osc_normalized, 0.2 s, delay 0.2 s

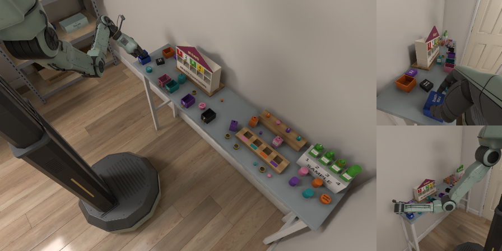R 574 330 74, 50 -1 -86, -3 -100 -1, 20, tips 20 29 149, 21 82 150, 8 54 76, -14 52 67. Base. Camera 72 -767 1008, 34 44 -83, 77 -63 -2

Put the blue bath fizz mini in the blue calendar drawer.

[-0.001, 0.003, -0.037, 0.000, 0.000, 0.000, 0.93, 0.000, 0.000, 0.000, 0.000, 0.000, 0.000, 0.000, 0.000, 0.000, 0.000, 0.000, 0.000, 0.000, 0.000, 0.000]
